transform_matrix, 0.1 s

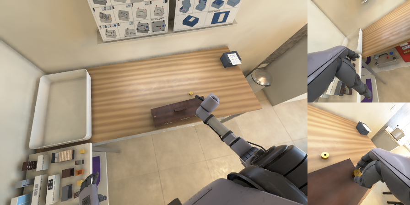R 309 -528 891, 0 0 -100, 24 -97 0, 18, tips 12 30 124, 22 64 125, 5 62 125, -12 43 55, -28 40 50. L 224 271 1000, 12 0 -99, -99 0 -12, 96, tips 15 12 123, 26 -105 124, 5 -106 125, -16 -106 122, -40 -102 103. Base. Head -31 68. Camera 209 -30 1731, 33 -20 -92, -52 -85 0
right matrix: 0.971 0.241 0.004 0.309 0.241 -0.971 0.002 -0.528 0.004 -0.001 -1.000 0.891; gripper: 0.018; thumb: 0.012 0.030 0.124; index: 0.022 0.064 0.125; middle: 0.005 0.062 0.125; ring: -0.012 0.043 0.055; little: -0.028 0.040 0.050
left matrix: -0.002 -0.992 0.124 0.224 -1.000 0.002 0.001 0.271 -0.001 -0.124 -0.992 1.000; gripper: 0.096; thumb: 0.015 0.012 0.123; index: 0.026 -0.105 0.124; middle: 0.005 -0.106 0.125; ring: -0.016 -0.106 0.122; little: -0.040 -0.102 0.103
base: 0.000 0.000 0.000
head: -0.548 1.179

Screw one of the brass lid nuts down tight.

right matrix: 0.973 0.230 0.004 0.310 0.230 -0.973 0.001 -0.528 0.004 0.000 -1.000 0.891; thumb: 0.011 0.031 0.124; index: 0.022 0.065 0.125; middle: 0.005 0.063 0.125; little: -0.027 0.040 0.051
head: -0.545 1.179
